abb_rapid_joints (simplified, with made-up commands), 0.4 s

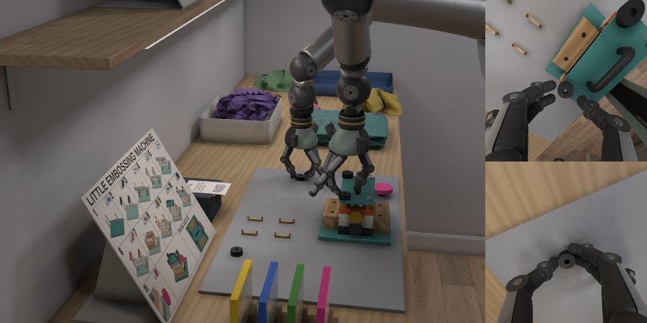R joints 83 35 -122 78 -54 1 -28, 560 -277 27, 0 0 -100, -96 28 0, 22, tips 0 -20 144, 23 12 144, 0 20 147, -23 94 136. L joints 103 16 -125 118 -57 -3 -139, 405 77 145, 0 1 -100, -83 -55 -1, 33, tips 0 26 145, 23 -24 147, 0 -25 146, -23 -102 129. Torso joints 879. Base. Camera 337 1568 765, 19 -92 -35, -98 -21 -1
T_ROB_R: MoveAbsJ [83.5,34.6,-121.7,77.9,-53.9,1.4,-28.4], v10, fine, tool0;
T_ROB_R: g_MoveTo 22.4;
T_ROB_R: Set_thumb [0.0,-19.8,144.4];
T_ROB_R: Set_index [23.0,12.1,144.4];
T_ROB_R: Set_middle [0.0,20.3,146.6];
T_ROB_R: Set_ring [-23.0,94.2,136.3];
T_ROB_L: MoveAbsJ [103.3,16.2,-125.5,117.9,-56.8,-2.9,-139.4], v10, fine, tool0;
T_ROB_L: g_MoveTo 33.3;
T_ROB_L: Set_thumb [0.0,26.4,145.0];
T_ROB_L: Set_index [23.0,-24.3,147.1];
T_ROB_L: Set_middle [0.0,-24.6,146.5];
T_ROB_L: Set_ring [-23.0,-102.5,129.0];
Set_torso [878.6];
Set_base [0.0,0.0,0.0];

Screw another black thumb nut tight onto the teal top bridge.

T_ROB_R: MoveAbsJ [83.7,34.8,-121.7,78.2,-54.2,1.4,-28.4], v10, fine, tool0;
T_ROB_R: g_MoveTo 7.7;
T_ROB_R: Set_thumb [0.0,-10.2,141.2];
T_ROB_R: Set_index [23.0,10.8,143.8];
T_ROB_R: Set_middle [0.0,8.7,143.6];
T_ROB_R: Set_ring [-23.0,90.4,139.5];
T_ROB_L: MoveAbsJ [103.5,16.4,-125.4,117.6,-56.9,-2.5,-139.4], v10, fine, tool0;
T_ROB_L: g_MoveTo 34.1;
T_ROB_L: Set_thumb [0.0,26.9,145.0];
T_ROB_L: Set_index [23.0,-25.8,147.1];
T_ROB_L: Set_middle [0.0,-26.0,146.5];
T_ROB_L: Set_ring [-23.0,-102.0,129.3];
Set_base [0.1,0.1,0.0];
